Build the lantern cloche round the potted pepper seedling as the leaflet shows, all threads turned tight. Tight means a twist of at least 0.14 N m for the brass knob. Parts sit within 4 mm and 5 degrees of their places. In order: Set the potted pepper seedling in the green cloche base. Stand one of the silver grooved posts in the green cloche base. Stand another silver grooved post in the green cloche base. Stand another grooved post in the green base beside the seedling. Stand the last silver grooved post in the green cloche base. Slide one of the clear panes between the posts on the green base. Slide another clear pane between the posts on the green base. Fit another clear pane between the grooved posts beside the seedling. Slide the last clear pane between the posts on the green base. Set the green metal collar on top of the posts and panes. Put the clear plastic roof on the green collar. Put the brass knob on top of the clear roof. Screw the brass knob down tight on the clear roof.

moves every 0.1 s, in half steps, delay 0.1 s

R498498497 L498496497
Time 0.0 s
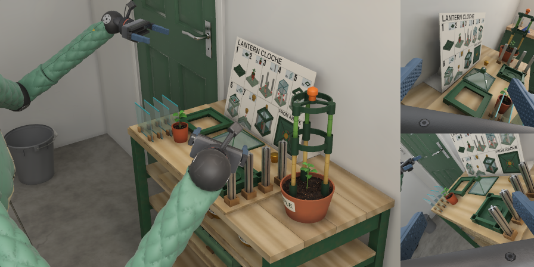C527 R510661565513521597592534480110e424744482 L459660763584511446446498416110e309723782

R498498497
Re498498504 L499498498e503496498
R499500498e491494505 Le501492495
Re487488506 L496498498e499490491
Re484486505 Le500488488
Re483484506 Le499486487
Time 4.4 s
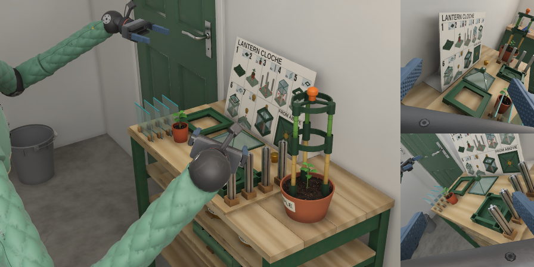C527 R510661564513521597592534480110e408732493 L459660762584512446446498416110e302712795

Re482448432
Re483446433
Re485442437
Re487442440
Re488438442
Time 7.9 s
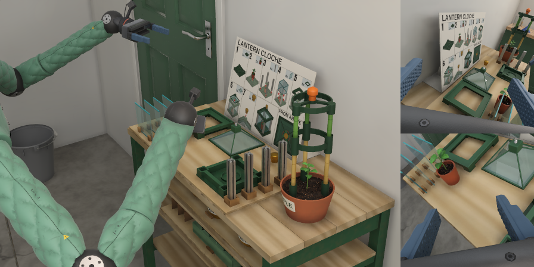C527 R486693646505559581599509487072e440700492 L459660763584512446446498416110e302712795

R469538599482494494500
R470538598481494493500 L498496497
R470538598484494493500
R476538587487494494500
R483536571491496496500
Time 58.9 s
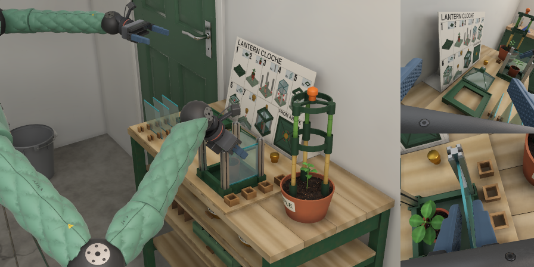C527 R525699613558574534551500414016e439689483 L459661760584512446446498416110e289655816

R464432464 L486538434518512515460
R465428442 L484542428523516519460
R464438421 L482544429524518520460
R462454406 L482544429527518521460
R459470398 L483546430528518523471
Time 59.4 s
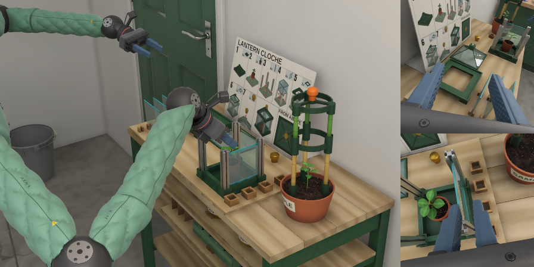C527 R516684599558574534551500414016e431675468 L456672744573533440436503423036e296653817

R460480391 L483546430528518523500
R460482396 L484546435528518523500
R459484398 L483546438525518522500e572512499
R461486405 L482542440524518520500e575510496
R463484408 L484540442524516520500e574518495
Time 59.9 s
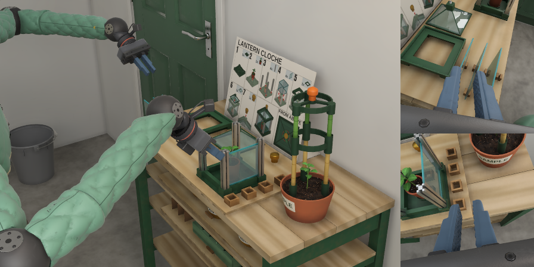C527 R507679573558574534551500414016e405646446 L452684727555560441424506435018e311656817

R464484410e409368462 L486542446524516520500e579522492
R465484411e412384474 L488542446522516517500
R465484419e418404484 L492546444518514515500
R473486439e438426491 L495540454512508512500
R480488459 L500530469506504506500
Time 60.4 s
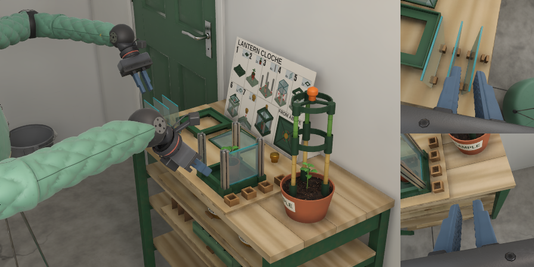C527 R498676551558574534551500414016e381614439 L450696712537577448415505447018e328660814

R489490478 L502518485
R493494492
hold
hold
hold
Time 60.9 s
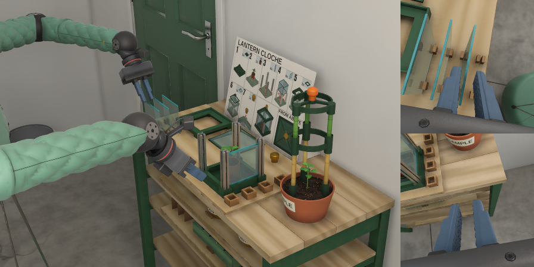C527 R496675546558574534551500414016e378610438 L450699709535579449415504448018e331662814

hold
R497496502 L497496502
R496494505 L495494503
hold
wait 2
L502508496
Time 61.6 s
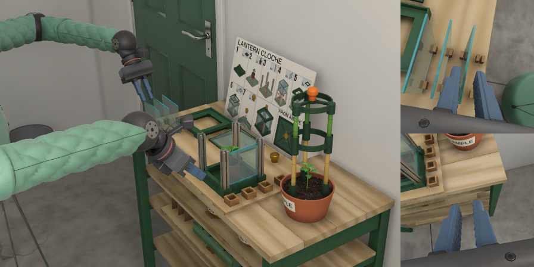C527 R496675547557574534551500414016e378610438 L450699709535579449415504448018e330662814

L505518490
L510530482
L514534480
L510530482
L506522487
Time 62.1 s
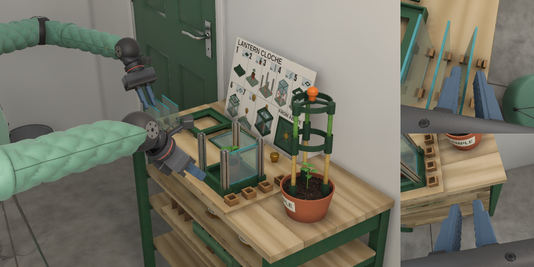C527 R496675547557574534551500414016e378611438 L453706705535579449415504448018e335666812

R497496502 L501508495502500499500
hold
hold
L498498501500500500482
hold
hold
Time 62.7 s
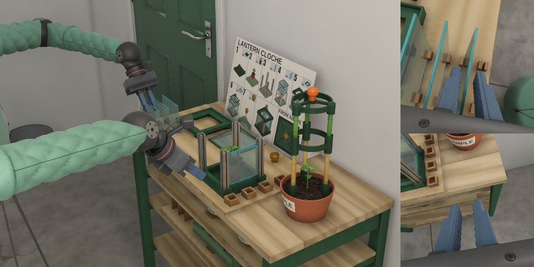C527 R496675547557574534551500414016e378611438 L453708704535579450415505448018e337667812

L497496502
L497494502
L496482500
L497468499
L499452491
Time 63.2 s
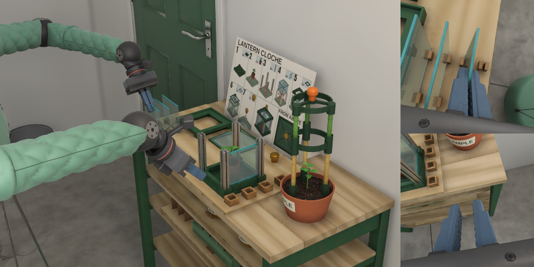C527 R496675547557574534551500414016e378611438 L453706704535579450415505448002e337666812

L506442480
L520438460e562486486
L534440440499500503500
L543444425
L546448418
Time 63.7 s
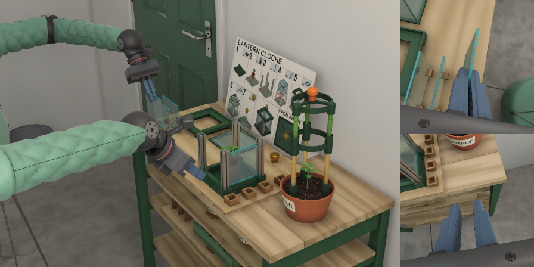C527 R496675547558574534551500414016e378611438 L459692694534579450415503448002e353663808

L544450419
L546448418500500500500e606486452
L544450419
L545450416
L546454418501500502500
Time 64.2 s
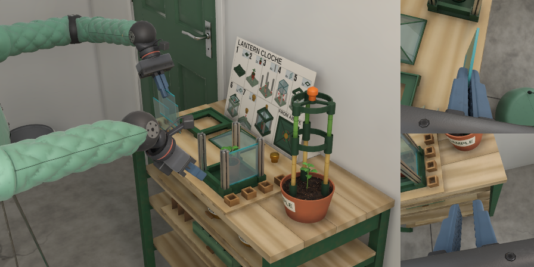C527 R496675547557574534551500414016e378610438 L472679673533580450415503448002e379660796

L548452417
L546452418
L545454416500498500500
L545458416e585474425
L547464415500500500500e582472422
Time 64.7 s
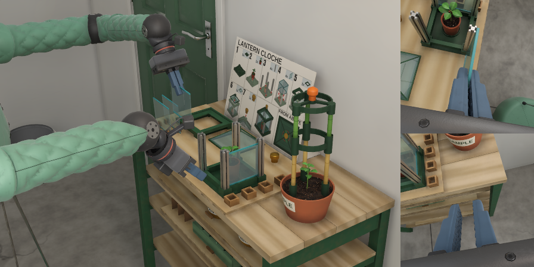C527 R496675547557574534551500414016e378610438 L485668651532581451415502448002e402654779

L550470413498500501500
L551478411499500503500
L551486411
L551494411
L543506425
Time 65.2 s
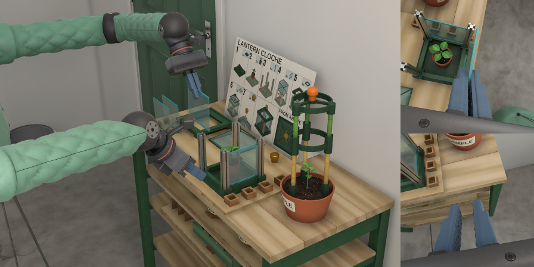C527 R496675547557574534551500414016e378611438 L497663630530582451415500448002e417649762

L533514438500500500500
L517520466
L507522484
L500514500
hold
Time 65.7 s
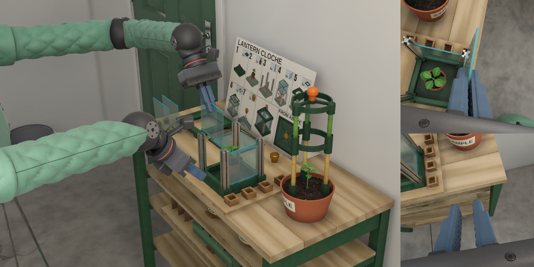C527 R496675547557574534551500414016e378611438 L505668617530582451415500448002e425651750

hold
hold
L496500500
L496504500
L497504502
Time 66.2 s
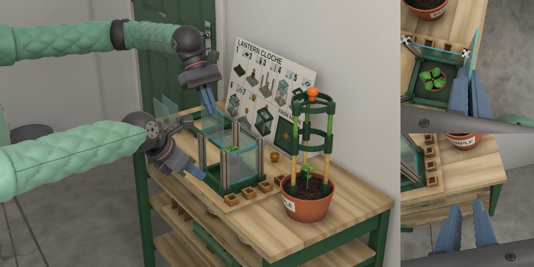C527 R496675547557574534551500414016e378611438 L505669616530582451415500448002e425651750

L497502502
L498500501
L501500497
hold
L497500499
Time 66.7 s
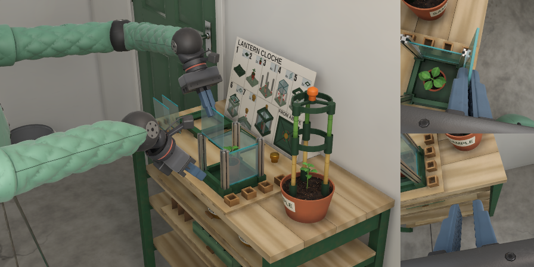C527 R496675547557574534551500414016e378611438 L506670616530582451415500448002e425652749

L497504502497500499500
L495512503
L494520506496502498500
L494530506495502496500
L494542506496500498500
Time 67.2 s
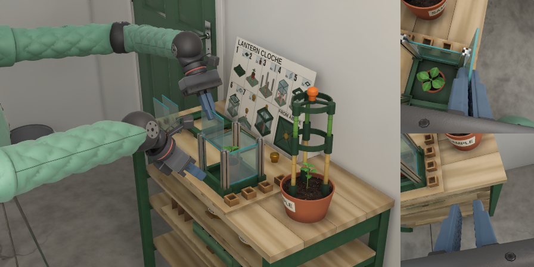C527 R496675547557574534551500414016e378611438 L505673616530581449414500448002e424655750

L496552505
L498560504
L497566502
L498564501499500498500
L497560502
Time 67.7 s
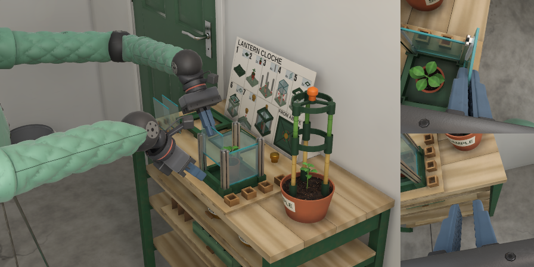C527 R496675547557574534551500414016e378611438 L505690617531580448414500448002e421666752

L497548502
L496538500
L498524501
L498514501
hold
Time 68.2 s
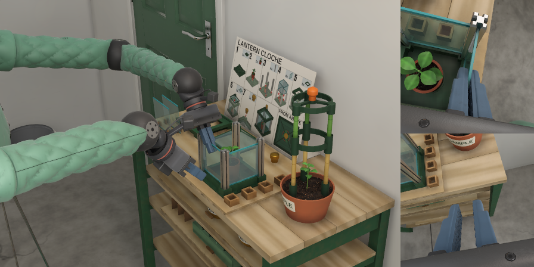C527 R496675547557574534551500414016e378611438 L505701617532579448414500448002e419671752

hold
L497498499500500500514
hold
hold
hold
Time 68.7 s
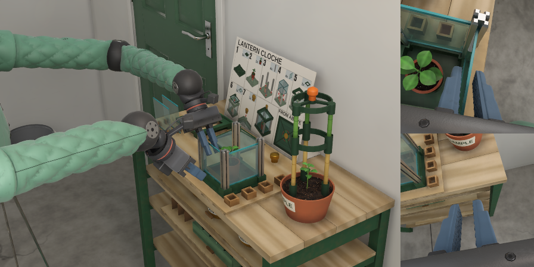C527 R496675547557574534551500414016e378611438 L505701617532579448414500448016e419672752

L495494503
L492484510
L488472519
L483450529e495474519
L478434537500500500503e492466526
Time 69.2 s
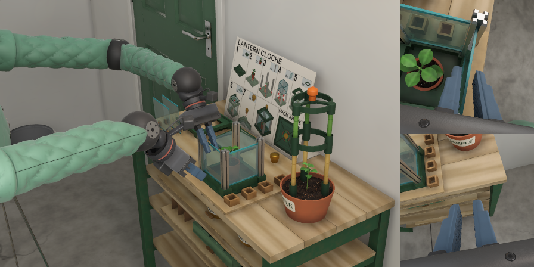C527 R496675547557574534551500414016e378611438 L504699619532579448414500448016e419670753

L475428543e488466531
L473440552e481474538
L467460569499500498500
L459482586
L452498595497500499500
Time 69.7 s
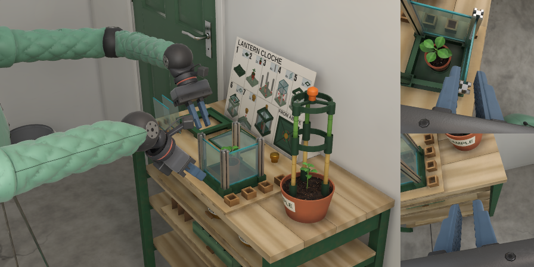C527 R496675547557574535551500414016e378611438 L497684633533579448414501448019e409663769

L452504595498500497500
L452510597
L452512597499500498500
L450512598e414506571
L450510598499500498500
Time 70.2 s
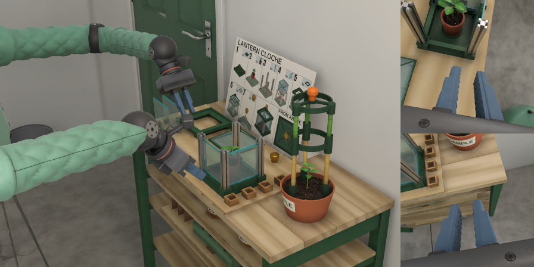C527 R496675547557574534551500414016e378610438 L484687658534577447415502448019e388665788

L450512598499500498500
L452512597499500498500
L452512597499500498500
L452512597499500498500e405496548
L452512597499500498500e403494545
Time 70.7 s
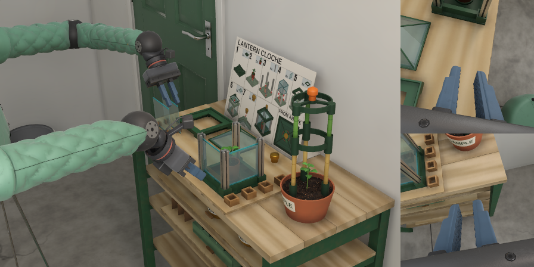C527 R496675547558574534551500414016e378610438 L472690683536576446415503448019e362665803

L452512597499500498500e401492541
L450514598499500498500e399492538
L454514594498500497500e406492529
L459518583e417494522
L468520566
